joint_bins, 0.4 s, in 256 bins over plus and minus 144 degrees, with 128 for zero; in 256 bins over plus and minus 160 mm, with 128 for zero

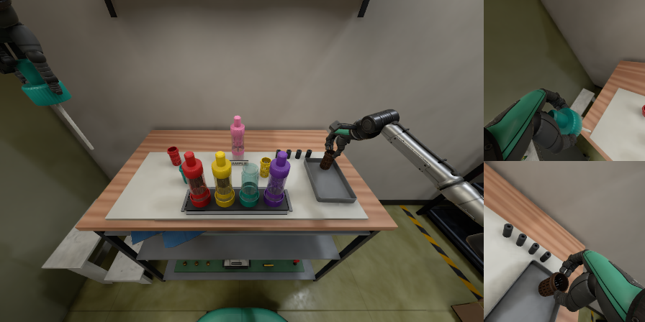R joints 50 49 -35 81 48 -65 17, 625 -362 119, 3 -2 -100, 100 -2 3, 35, tips 15 22 124, 24 72 125, 7 72 125, -10 42 56, -22 42 51. L joints 154 59 -126 98 82 -107 88, 463 397 419, 0 -1 -100, -41 -91 1, 50, tips 15 -14 124, 24 -78 125, 6 -80 126, -10 -43 56, -22 -42 51. Torso joints 299. Base. Head 0 38. Camera 117 0 521, 75 0 -67, 0 -100 0

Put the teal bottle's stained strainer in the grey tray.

127 128 128 128 127 129 128 98 127 114 131 129 135 129 128 136 130 128 127 128 128 128 128 128 128 128 128 128 128 128 93 128 128 128 128 128 128 128 128 128 128 128 128 128 128 128 128 128 128 128 128 128
